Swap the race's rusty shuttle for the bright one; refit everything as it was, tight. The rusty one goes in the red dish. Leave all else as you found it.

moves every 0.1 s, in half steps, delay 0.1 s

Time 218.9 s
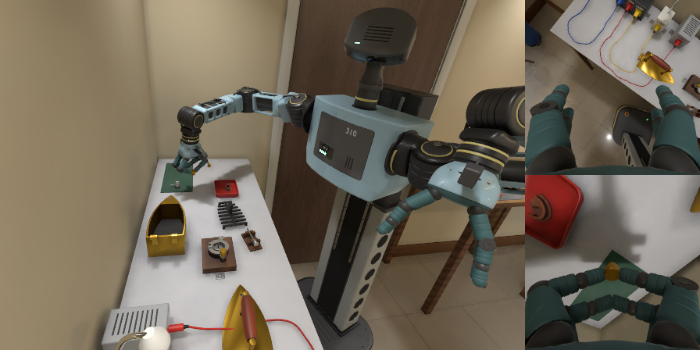C528 R439625476493599509440503420011t519486608i519513608m481505604r481494605e486565534 L566566325469590470426497567112t519566631i519434631m481434631r481566631e655542351

R545500393497372495500t500512491m500490491
R549500394496372493500
R551500394497372495500
R555500395497372495500
R558500396495372495500
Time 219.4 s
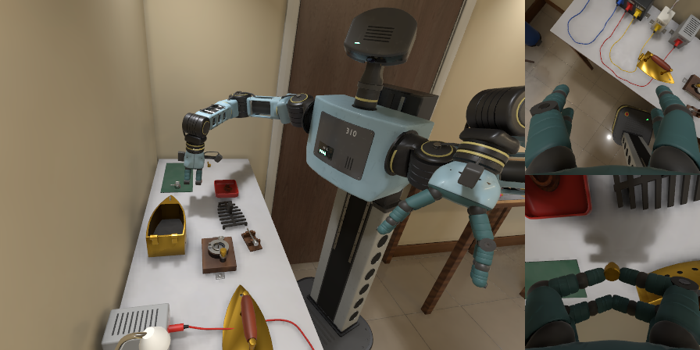C528 R447625454493600501525503403011t519486607i519513608m481505604r481495605e479568525 L566566325469590470426497567112t519566631i519434631m481434631r481566631e655542351

R563498399495372495500
R565498401495372495500
R566498404493372497500e475512430
R566498406493372497500
R567498410493374497500
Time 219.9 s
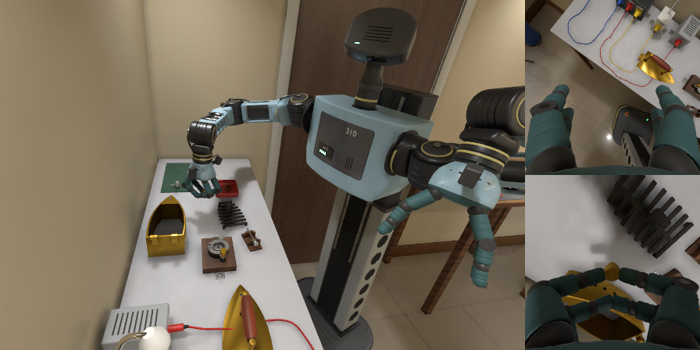C528 R459625433499600495591499458011t519486608i519513608m481505604r481495605e474573511 L566566325469590470426497567112t519566631i519434631m481434631r481566631e655542351

R568498414493372497500
R569498418493372497500t500512492i500482484r500510491
R568498422493372497500
R565500427493374497500
R562504430493374497500e497502418
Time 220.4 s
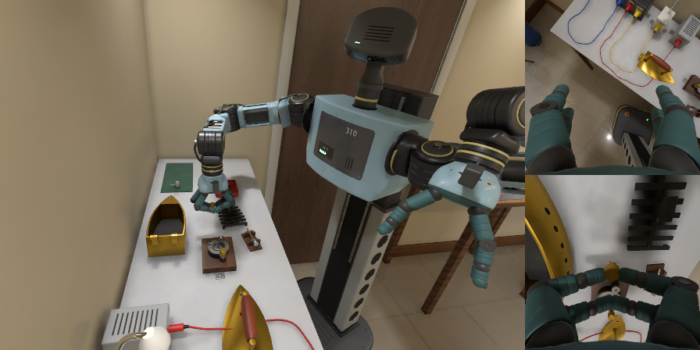C528 R473625415507600493590497544011t519486608i519513608m481505604r481495605e470575496 L566566325469590470426497567112t519566631i519434631m481434631r481566631e655541351

R555508438491384498500e501502424
R548516450494402499500e503502436
R535520463494426499500
R522526479496450501500
R512528489496470501500
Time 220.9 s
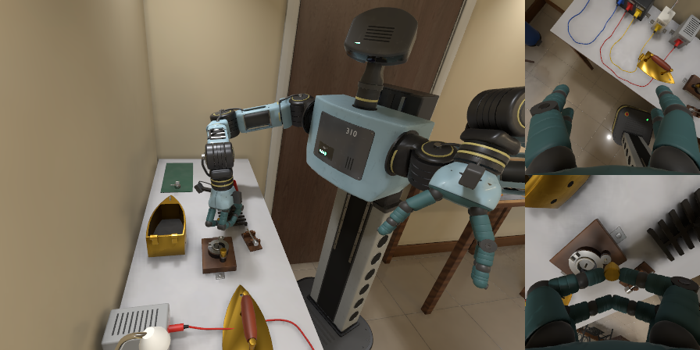C528 R483627403512599497536498593011t519486608i519513608m481505604r481495605e470576481 L566566325469590470426497567112t519566631i519434631m481434631r481566631e655542351

R505526497
R502522500t500509495i500485488m500494495r500507495
R500518502t500506497i500489492m500497498r500503498
R500512502t500505498i500491494m500499500r500501499
hold
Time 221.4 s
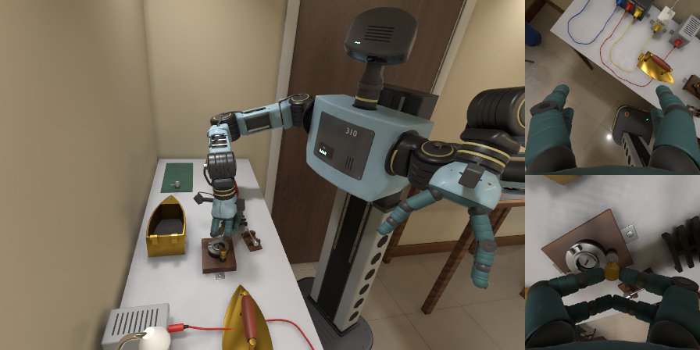C528 R484632401512599497523500597011t519486608i519513608m481505605r481494605e471578479 L566566325469590470426496567112t519566631i519434631m481434631r481566631e655542351

R500502502
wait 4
R501500504
R499500504
hold
hold
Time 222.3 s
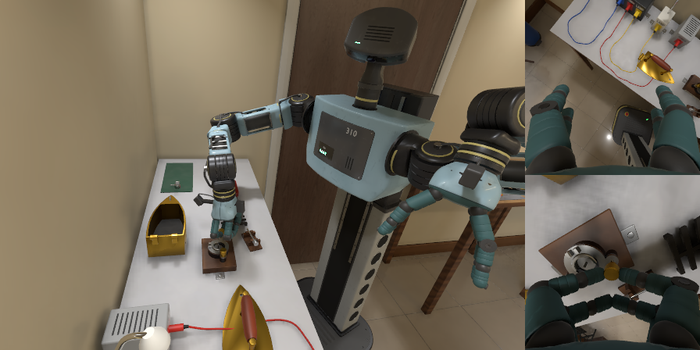C528 R484633401512599497523500597012t519485609i519513608m481506605r481493605e471578479 L566566325469590470426496567112t519566631i519434631m481434631r481566631e655542351

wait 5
R502498501
R502500501500500498500
R502504501
R500508502
R500510502
R500512502
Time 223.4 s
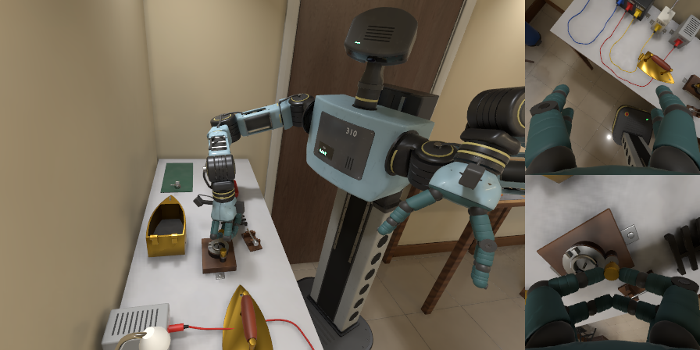C528 R484634401513599497523500597012t519485609i519513608m481506605r481493605e471579479 L566566325469590470426496567112t519566631i519434631m481434631r481566631e655542351

R500512502t500506496i500492495
R501510504
Rt500507496i500490494m500498498r500503498
R501498504t500509495i500487491m500495496r500506496
Rt500509494r500506495
Rm500495496
